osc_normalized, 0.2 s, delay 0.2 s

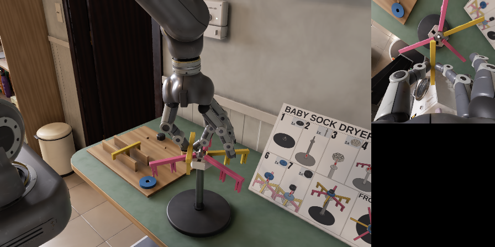R 454 -94 1121, 4 -5 -100, 59 -81 7, 6, tips 0 -17 175, 30 94 176, 0 13 178, -30 94 176. Base. Camera -2 -524 1497, 63 62 -46, 70 -71 1

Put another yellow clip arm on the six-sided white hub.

[-0.001, -0.007, -0.063, 0.001, 0.000, -0.009, 1.00, 0.000, 0.000, 0.000, 0.000, 0.000, 0.000, 0.000, 0.000, 0.000, 0.000, 0.000, 0.000, 0.000, 0.000, 0.000]
